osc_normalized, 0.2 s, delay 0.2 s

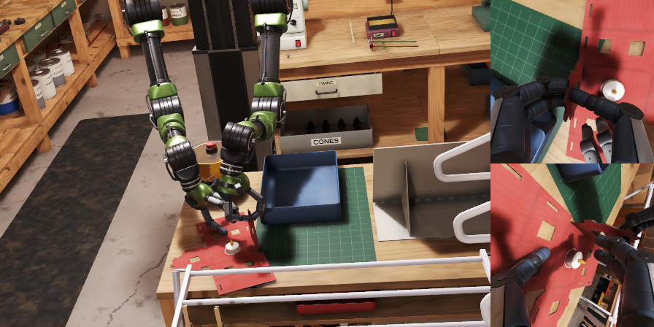R 670 135 47, 32 72 -62, 25 56 79, 61, tips 0 -40 146, 12 38 147, -12 38 147. L 713 215 81, 21 37 -90, 45 -86 -25, 0, tips 0 4 127, 12 -10 128, -12 -8 130. Base. Camera 2152 609 1078, -85 -23 -48, -19 97 -13

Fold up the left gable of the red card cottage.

[-0.066, -0.157, 0.109, 0.000, -0.002, 0.070, -0.07, 0.000, 0.002, -0.009, 0.000, 0.000, 0.000, 0.000, 0.000, 0.000, 0.021, -0.009, 0.006, 0.005, 0.009, 0.012, 1.00, 0.000, 0.000, 0.000, 0.000, 0.000, 0.000, 0.000, 0.000, 0.000, 0.000, 0.000, 0.000]
